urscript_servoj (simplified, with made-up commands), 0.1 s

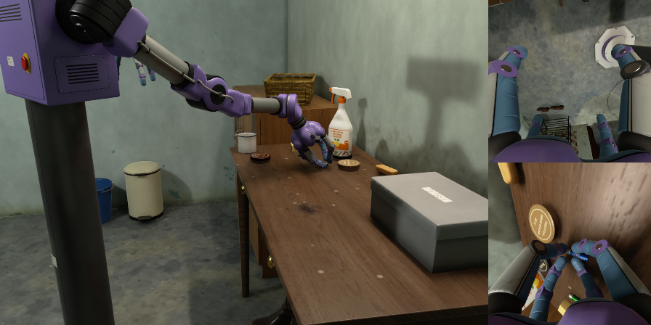R joints 50 -5 31 -8 -61 -79, 865 -265 24, 50 -25 -83, -20 89 -40, 21, tips 0 -20 179, 20 -2 179, -1 21 179, -22 0 179. L joints -12 129 122 -81 70 -81, 444 406 326, 0 0 -100, 0 -100 0, 195, tips 0 110 179, 110 0 179, 0 -110 179, -110 0 179. Camera -421 -1214 516, 65 70 -30, 73 -68 -2
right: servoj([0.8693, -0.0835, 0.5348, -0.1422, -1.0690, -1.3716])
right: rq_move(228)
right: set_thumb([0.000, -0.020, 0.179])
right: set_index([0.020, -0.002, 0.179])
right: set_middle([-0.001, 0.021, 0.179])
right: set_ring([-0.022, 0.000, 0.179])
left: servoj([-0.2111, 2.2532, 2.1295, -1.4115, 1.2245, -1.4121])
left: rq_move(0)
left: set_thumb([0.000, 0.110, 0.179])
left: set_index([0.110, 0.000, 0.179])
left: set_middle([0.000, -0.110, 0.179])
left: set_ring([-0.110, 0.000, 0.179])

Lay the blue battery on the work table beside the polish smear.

right: servoj([0.8680, -0.0832, 0.5277, -0.1471, -1.0616, -1.3703])
right: rq_move(239)
right: set_thumb([0.000, -0.014, 0.176])
right: set_index([0.013, 0.000, 0.175])
right: set_middle([0.000, 0.014, 0.175])
right: set_ring([-0.013, 0.000, 0.174])
